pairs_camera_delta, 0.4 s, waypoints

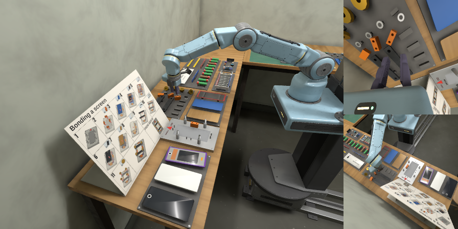R 25 -123 1072, 12 72 69, 73 40 -55, 24. Base. Camera 619, -3 -80 -60

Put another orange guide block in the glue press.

position x=-27 y=-24 z=+56 rotation rx=-5.8 ry=+1.1 rz=+8.1 | base forward=+0 left=+0 turn_left=+0.0
